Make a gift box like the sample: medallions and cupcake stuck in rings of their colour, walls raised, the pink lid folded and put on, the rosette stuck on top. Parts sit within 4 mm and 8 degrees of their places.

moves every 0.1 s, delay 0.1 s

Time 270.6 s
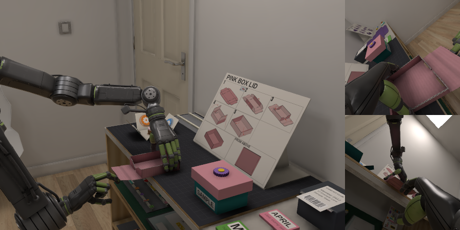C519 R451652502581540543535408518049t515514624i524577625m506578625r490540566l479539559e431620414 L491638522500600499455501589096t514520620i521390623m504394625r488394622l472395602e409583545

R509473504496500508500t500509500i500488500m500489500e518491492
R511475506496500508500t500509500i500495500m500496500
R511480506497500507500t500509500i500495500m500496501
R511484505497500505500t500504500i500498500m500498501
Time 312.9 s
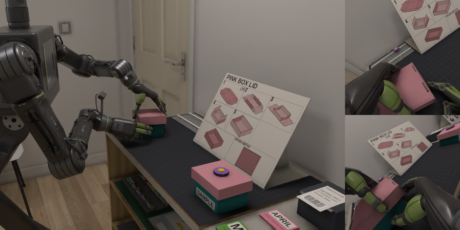C519 R466631581550543575583501444075t515502626i523592626m506592626r490541560l478540555e422622484 L478623596507598482405502469096t515518621i521390623m503393625r488393621l472393600e397583652

R489499480r500499505e498502483 L499504498
R493499488r500500502l500500502e498501490 L500502500
hold
hold
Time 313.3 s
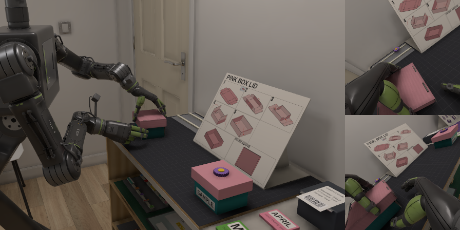C519 R463631576550543575583501444082t515498625i523596625m506595626r490541566l479539559e421623479 L478625596508598484405503469096t515518621i521391623m503394625r488393621l472393600e397584651

L499499499
R500499499
L499500499
L499501499
L500501499
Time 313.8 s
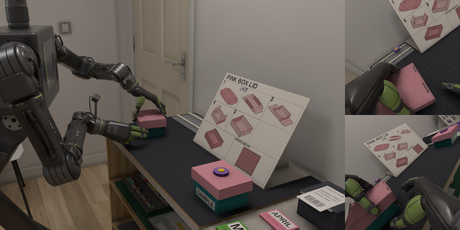C519 R463631576550543575583501444082t515498625i523596625m506595625r490541566l479539560e421623479 L478625596508598484405503469096t515518620i521391623m503394625r488393621l472393600e397584651

L501501499
L502500499500501500500
Lm501501500r500502501
hold
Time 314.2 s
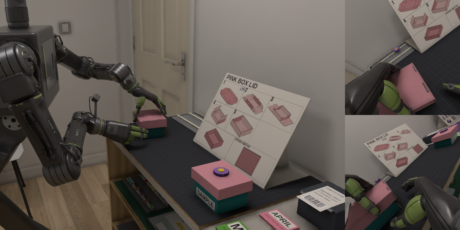C519 R463631576551543575583500444082t515498625i523596625m506595625r490541566l479539560e421623479 L478625596508598484405503469096t515519620i521391623m503394625r488394621l472393600e397584651

hold
R500498496 Lt499495502i500504501r500501500
R501496492 L500499498t500499500i500499500m499500500r500500499
R503495487 L500498498t500502499i500498499m499498499r500497499l500498499
R505493482 L500497498t500503498i500492496m499495498r500495498l500496497
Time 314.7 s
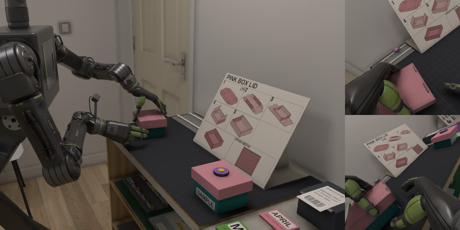C519 R464631574550543575583500444082t515498625i523596625m506595626r490541566l479539560e422623477 L478625596508598484405503469096t515520620i521391623m504394625r488394621l472393600e397584651

R508493477501498500500e508497476 L500489499t500506495i500489492m500489493r500487493l500491493e503493503
R510493473501497500500e511495470 L503480499t502510492i500486489m501488492l500491493
R511493471500496499500e511492467 L513473502502501501500t500505495i500490492m501490493r500491494
R512494471500495499500e511490465 L525470504503502501500t500501499i500497498r500495496
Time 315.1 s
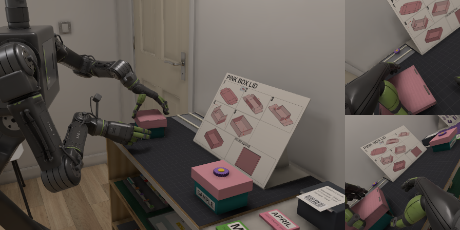C519 R468628564548543577584501447082t515498625i523596625m506595625r490541566l479539560e426621464 L480619596508598484405503470096t516529614i521379615m504382618r488382615l472384593e401581652

R514495471500495500500e510488464 L540477508503502501500i500502501r500497498l500499499
R514495471500495500500e509486464 L552489511504502502500
R514495472500495500500e509483464 L558498512504502502500
R514496472500495500500e507482464 L559505512504502501500
